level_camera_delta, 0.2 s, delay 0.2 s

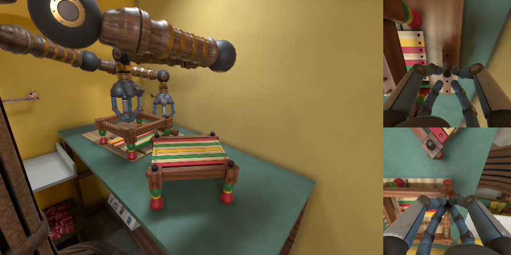R -289 291 839, 0 100 0, -99 0 -17, 15, tips 0 -15 179, 17 1 179, 0 19 179, -17 0 179. L -175 416 1206, 0 100 0, -17 0 99, 36, tips 0 28 179, 28 0 179, 0 -28 178, -28 0 179. Base. Camera 517, 1 37 93, 100 -3 0

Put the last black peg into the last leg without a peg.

R500503500500500500486t500520487i472501482m499469480r528499481 L500509501500500500499t500500499i501500499m500500499r500500499 B500500500
